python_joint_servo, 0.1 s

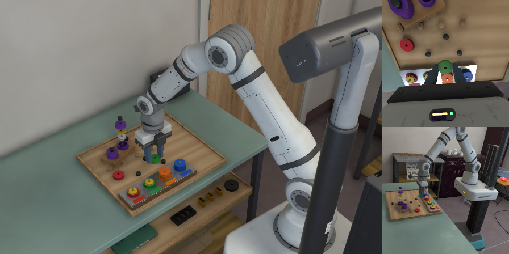R joints -18 37 105 0 38 13, 567 159 78, 1 0 -100, 8 -100 0, 35. Torso joints 500. Base. Camera -476 750 1161, 64 -45 -63, -57 -82 0
arm.servo_j([-0.306, 0.644, 1.827, -0.006, 0.664, 0.231])
arm.gripper.move(0.035)
torso.move(0.500)
base.move(0.000, 0.000, 0.000)

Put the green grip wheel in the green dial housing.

arm.servo_j([-0.394, 0.606, 1.902, 0.000, 0.630, 0.313])
arm.gripper.move(0.028)
